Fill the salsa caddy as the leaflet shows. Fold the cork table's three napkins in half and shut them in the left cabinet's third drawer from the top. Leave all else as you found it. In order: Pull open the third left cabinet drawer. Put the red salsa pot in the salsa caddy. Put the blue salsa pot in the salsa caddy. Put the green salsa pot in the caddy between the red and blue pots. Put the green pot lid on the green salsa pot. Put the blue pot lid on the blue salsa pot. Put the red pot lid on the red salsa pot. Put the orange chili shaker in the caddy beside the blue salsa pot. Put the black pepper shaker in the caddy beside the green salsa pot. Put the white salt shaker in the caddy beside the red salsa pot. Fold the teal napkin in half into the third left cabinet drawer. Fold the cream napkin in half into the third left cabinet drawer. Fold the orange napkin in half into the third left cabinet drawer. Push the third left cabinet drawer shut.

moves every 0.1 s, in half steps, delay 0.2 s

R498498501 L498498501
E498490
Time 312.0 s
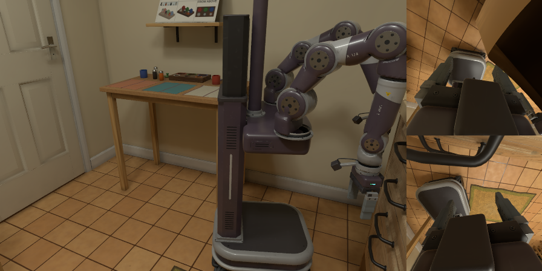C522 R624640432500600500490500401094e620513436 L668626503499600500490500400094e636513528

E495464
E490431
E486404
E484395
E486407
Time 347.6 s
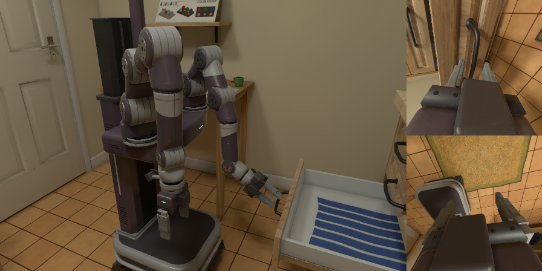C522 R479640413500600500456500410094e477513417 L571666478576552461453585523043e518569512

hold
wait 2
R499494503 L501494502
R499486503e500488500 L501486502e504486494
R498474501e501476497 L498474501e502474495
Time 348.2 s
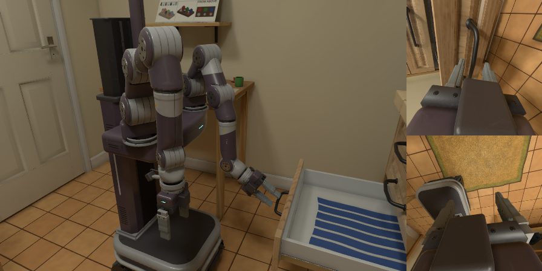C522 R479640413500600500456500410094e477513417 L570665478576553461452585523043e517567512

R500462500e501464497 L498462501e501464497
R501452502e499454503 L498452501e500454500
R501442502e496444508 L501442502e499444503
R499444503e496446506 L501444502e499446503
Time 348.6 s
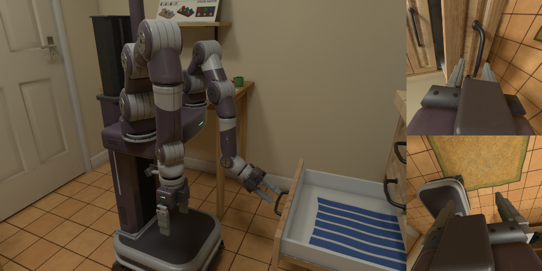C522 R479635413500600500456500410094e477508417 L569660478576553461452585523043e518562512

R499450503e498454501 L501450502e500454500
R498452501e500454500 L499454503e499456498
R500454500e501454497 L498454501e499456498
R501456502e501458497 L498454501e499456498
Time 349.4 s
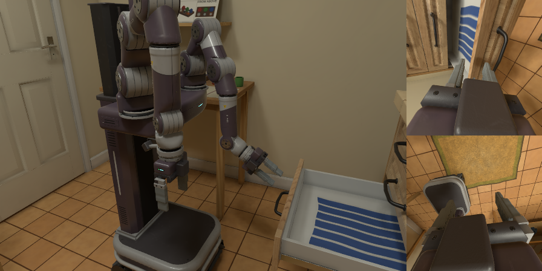C522 R479614413500600500456500410094e476488418 L570640478576553461452585523043e518541512

R498454501e500456500 L499454503e500456500
R499458503e501460497 L499458503e500458500
R499466503e504466494 L499464503e501466497
R501476502e505478492 L499478503e501478497
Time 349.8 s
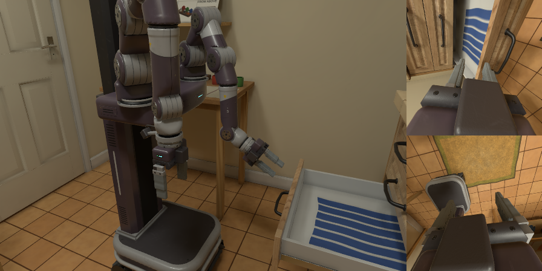C522 R479605413500600500456500410094e476478418 L570630478576553461452585523043e517532512

L500488500
hold
hold
L499498503
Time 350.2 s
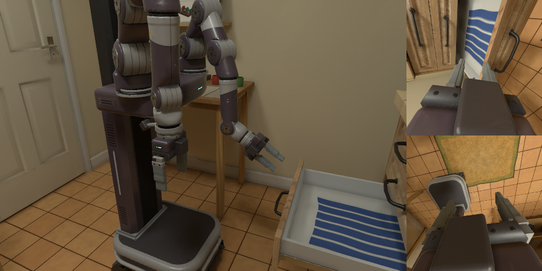C522 R479600413500600500456500410094e477473417 L570625478576553461452585523043e518527511

hold
hold
L505498509503496501500
L519498527508488504500
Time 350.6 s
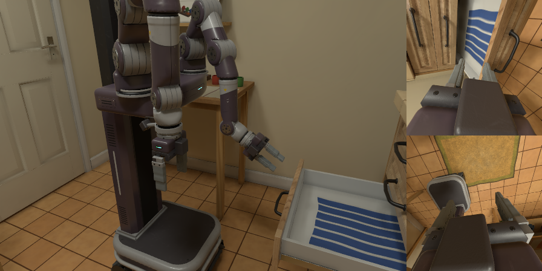C522 R479600413500600500456500410094e477473417 L570625478576553461452585523043e518527511

L531498550512478508500
Re501500502 L541498575518466515500e531468497
Re499500503 L544494597521454522500e544454497
Re497500503 L535490617522446530500e550442503
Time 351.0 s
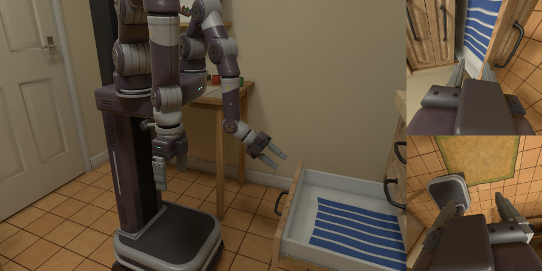C522 R479600413500600500456500410094e477473417 L573626483577557470448582523043e520525512

L518484628517442539500
R497498503 L494474628509436548500
L472462613498434552500
L454450590483434551500
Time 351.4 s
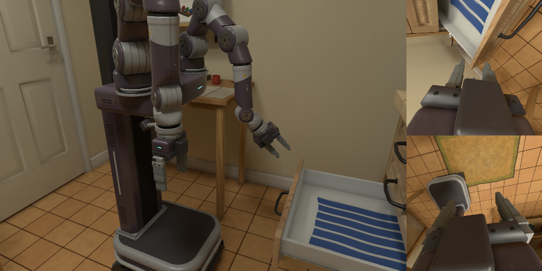C522 R479600413500600500456500410094e477473418 L580624506567574506426566511043e529513513

L448436562468436546500
L455420534456438536500
L471406513446440522500
L493396503443444506500
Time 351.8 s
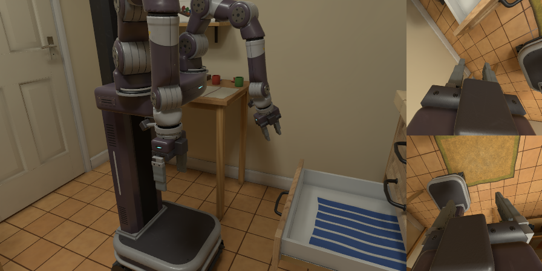C522 R479600413500600500456500410094e477473418 L572614524530594518412534467043e538493523

L515388505443446491500
L532386516450450480500
L538388528460452472500
L539398541469456469500
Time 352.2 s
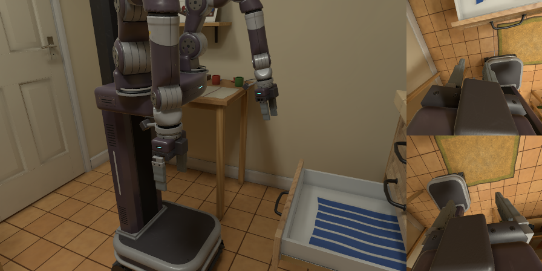C522 R479600413500600500456500410094e477473418 L571593525522597489433507426043e533472539

L535410547479462467500
L526426548488470473500
L517448541494478479500
L510470526498486488500
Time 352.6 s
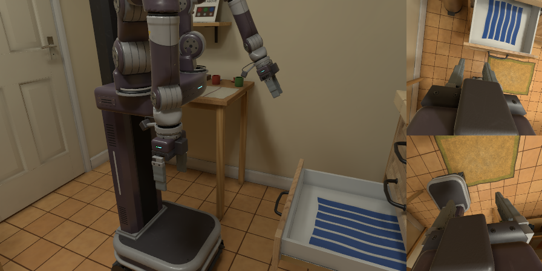C522 R479600413500600500456500410094e477473418 L579571533548585478460499408043e513464549

L504488511
hold
hold
R514486497495502493500
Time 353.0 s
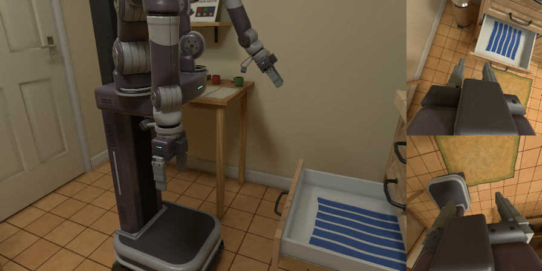C522 R479600413500600500456500410094e477473418 L581564538558579482470500404043e509460550

R529472491493504488496
R543458488490504480500
R551450488486504475500
R557446487486506473500
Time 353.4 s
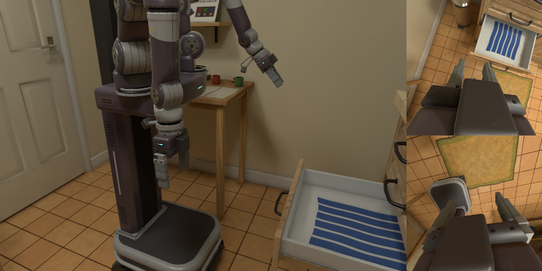C522 R483596412506600496454499411090e477468420 L581564538558579482470500404043e509460550

R558444485486506473496e486464543
R558442483486506473500 Le504496500
R556442484486506473497
R556442484486506473500
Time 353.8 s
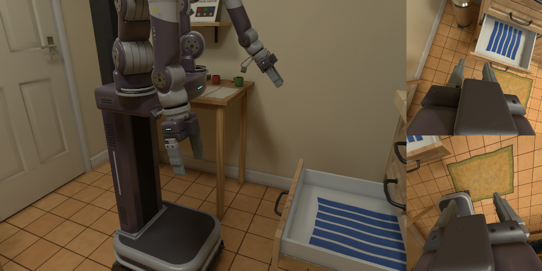C522 R494586409521597487451499413086e475462426 L581564538558579482470500404043e509460550

R558444483483506472500
R558442483483506472500
R554444484486506473497
R542454487488504479500
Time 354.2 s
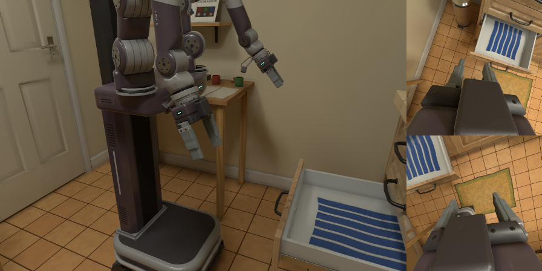C522 R506574405538589475447499415083e473456434 L581564538558579482470500404043e510460550

R529466491493502486500
R516482496495502491500
hold
R498500501500500500500
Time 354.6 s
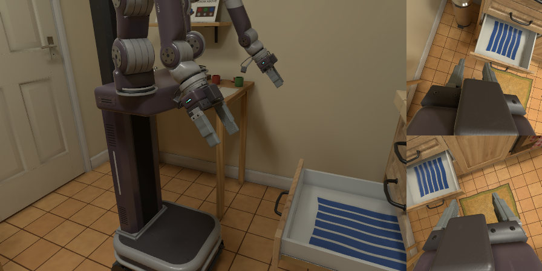C522 R515565402550580466444500417080e472453439 L581564539558579482470500404043e510460550

hold
hold
R498498501
hold
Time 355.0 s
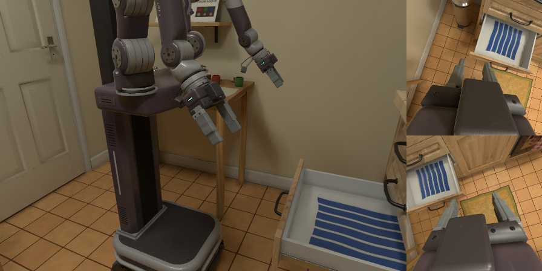C522 R516564402551579465444500417080e472453439 L581564538558579482470500404043e510460550

B500500502
B499501506
B499503513
L499498503 B498504520
B497505527
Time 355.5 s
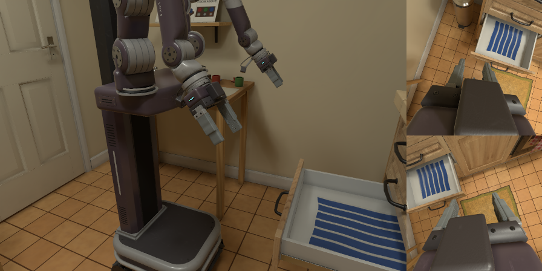C522 R517564403551579466445500417080e472453440 L581564540559579482472500404043e510460551

B496506533
B496508540
B495509547
B494510552
